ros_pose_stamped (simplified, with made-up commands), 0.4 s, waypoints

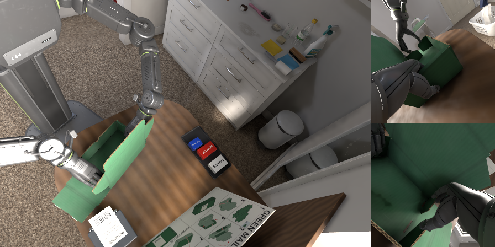R 541 -188 73, 3 0 -100, 99 16 3, 59, tips 13 3 105, 18 77 105, 4 72 103, -11 77 102, -23 78 91. L 532 37 22, 0 -12 -99, 2 99 -12, 4, tips 13 -31 104, 17 -48 104, 4 -47 104, -11 -47 102, -23 -48 92. Base. Camera 797 -266 888, -11 51 -86, 82 54 22
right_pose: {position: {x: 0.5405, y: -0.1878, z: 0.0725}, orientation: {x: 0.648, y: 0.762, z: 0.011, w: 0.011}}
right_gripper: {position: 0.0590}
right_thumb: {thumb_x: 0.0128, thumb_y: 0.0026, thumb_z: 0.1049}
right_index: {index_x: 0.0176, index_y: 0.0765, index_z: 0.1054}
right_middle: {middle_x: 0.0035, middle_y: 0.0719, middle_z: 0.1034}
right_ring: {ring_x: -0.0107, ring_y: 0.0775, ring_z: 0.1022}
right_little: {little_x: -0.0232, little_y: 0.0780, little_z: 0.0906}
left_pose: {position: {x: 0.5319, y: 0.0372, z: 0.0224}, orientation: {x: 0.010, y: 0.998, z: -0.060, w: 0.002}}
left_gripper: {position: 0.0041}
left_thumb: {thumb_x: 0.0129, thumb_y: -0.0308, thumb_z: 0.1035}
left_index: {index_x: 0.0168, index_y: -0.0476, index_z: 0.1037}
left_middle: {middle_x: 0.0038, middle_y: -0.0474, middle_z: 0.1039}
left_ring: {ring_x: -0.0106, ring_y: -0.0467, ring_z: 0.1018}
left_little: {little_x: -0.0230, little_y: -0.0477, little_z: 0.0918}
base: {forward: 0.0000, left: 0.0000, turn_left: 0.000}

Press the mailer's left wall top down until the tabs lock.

right_pose: {position: {x: 0.5399, y: -0.1871, z: 0.0895}, orientation: {x: 0.646, y: 0.763, z: 0.005, w: 0.004}}
right_gripper: {position: 0.0547}
right_thumb: {thumb_x: 0.0128, thumb_y: 0.0048, thumb_z: 0.1049}
right_index: {index_x: 0.0177, index_y: 0.0726, index_z: 0.1054}
right_middle: {middle_x: 0.0037, middle_y: 0.0723, middle_z: 0.1056}
right_ring: {ring_x: -0.0107, ring_y: 0.0730, ring_z: 0.1023}
right_little: {little_x: -0.0232, little_y: 0.0740, little_z: 0.0916}
left_pose: {position: {x: 0.5338, y: 0.0350, z: 0.0214}, orientation: {x: 0.009, y: 0.998, z: -0.060, w: 0.001}}
left_gripper: {position: 0.0000}
left_thumb: {thumb_x: 0.0138, thumb_y: -0.0452, thumb_z: 0.0982}
left_index: {index_x: 0.0171, index_y: -0.0422, index_z: 0.1018}
left_middle: {middle_x: 0.0040, middle_y: -0.0448, middle_z: 0.1031}
left_ring: {ring_x: -0.0096, ring_y: -0.0441, ring_z: 0.1008}
left_little: {little_x: -0.0228, little_y: -0.0473, little_z: 0.0917}
base: {forward: 0.0001, left: -0.0001, turn_left: -0.001}
